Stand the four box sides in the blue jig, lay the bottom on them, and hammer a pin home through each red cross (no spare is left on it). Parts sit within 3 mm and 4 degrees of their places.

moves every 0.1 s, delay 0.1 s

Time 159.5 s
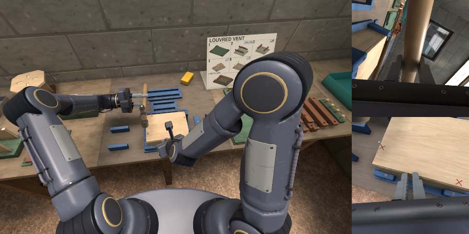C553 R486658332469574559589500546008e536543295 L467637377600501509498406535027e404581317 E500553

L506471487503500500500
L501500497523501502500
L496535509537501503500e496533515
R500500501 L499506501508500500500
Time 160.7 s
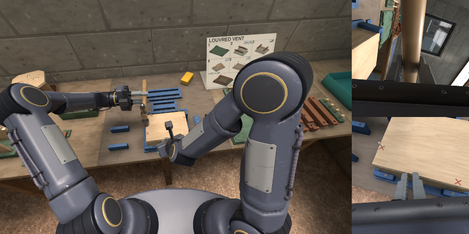C553 R486657333470574560589500546008e536543296 L467637376600501508500400507028e402582316 E500553

L506460487476499498504e508464484
L504482492493499501500
L496538509523500502504
L497517504506501499504
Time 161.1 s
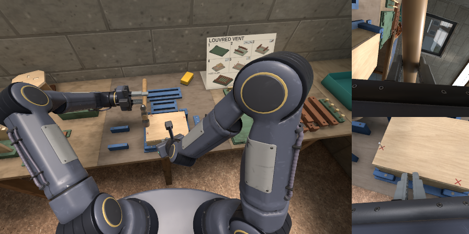C553 R486657333470574560589500546008e536543295 L467637376600501508501400506028e402581316 E500553

L505462487476500497504
L504483492493500500504
L496539510523500502504
L497516504506500500504
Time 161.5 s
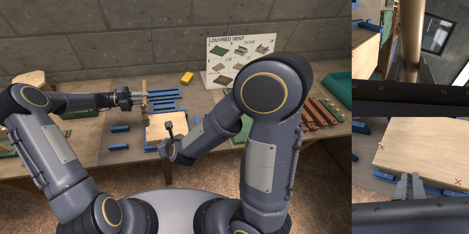C553 R486657333470574560589500546008e536543295 L467637375600500508500400507028e402581316 E500553

L505462487476500498504
L504483492493500500500e505485495
L496542512523500502504
L494541516506500500504
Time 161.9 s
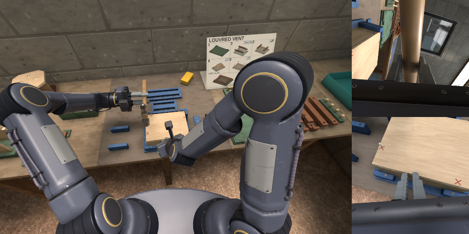C553 R486657333470574560589500546008e536543295 L467637375600501508500400507028e402581316 E500553

L498500506473499498504
L502481498470500498504
L502490498485500498504
L501499499496500499504
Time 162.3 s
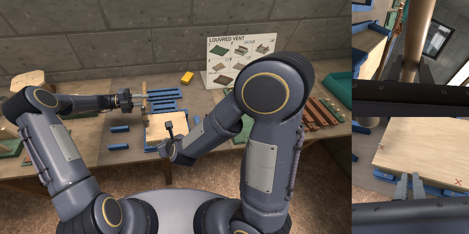C553 R486657333470574560589500546008e536542295 L467637376600501508498406534026e404581317 E500553

hold
hold
hold
hold
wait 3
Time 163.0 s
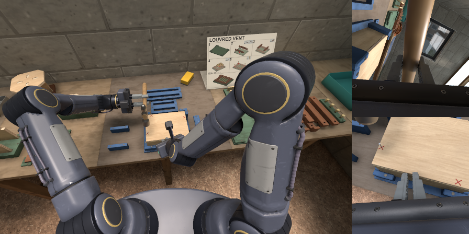C553 R486657333470574559589500546008e536542295 L467637376600501508498406534026e404581317 E500553

hold
L505475486498502499490
L508462476501503500500
L502502490522503502500
L495548509537502502500
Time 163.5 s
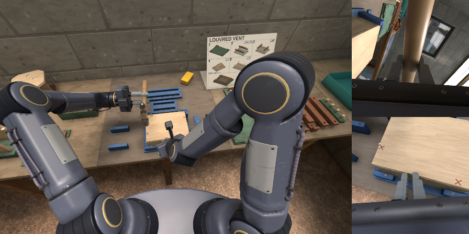C553 R486657333470574560589500546008e536543296 L468631372600502505500402522026e403575314 E500553

L498517503508501499500
L506460486473499498500e507464484
L504483492492500500500e505484495
L496538509523500501500
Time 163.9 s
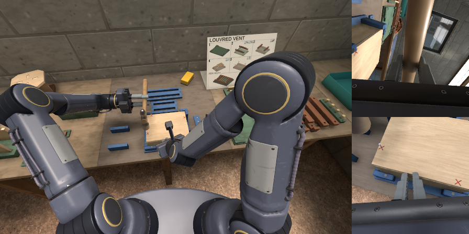C553 R486657333470574560589500546008e536543296 L468631371600501505500402520026e403575314 E500553

L497516504506500499500
L506459487473499498500
L504484492492500501500
L496540509524501502500
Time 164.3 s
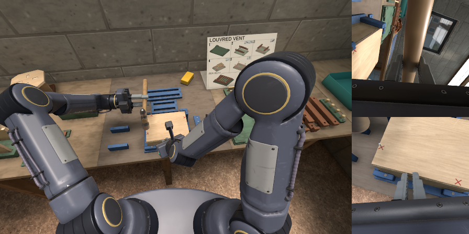C553 R486657333470574560589500546008e536543296 L468631371600501505500402521026e403575314 E500553

L497517504507500499500
L505462487474499498500
L504483492493500501500
L496538509525501502500e497535518
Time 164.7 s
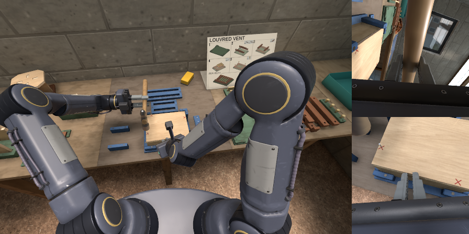C553 R486657333470574560589500546008e536543296 L468632370600502505501402519026e402575313 E500553

L498515504506500499500e500513509
L506461486473499498500
L504484492492500500500
L496538509523501501500
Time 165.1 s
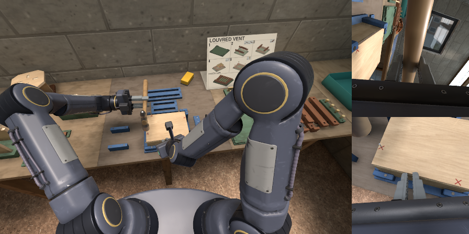C553 R486658333470574560589500546008e535543296 L468633370600501505500402519026e403575314 E500553

L498515504506500499500
L507454484469499498500
L509445480468500499500
L504478491485500499500
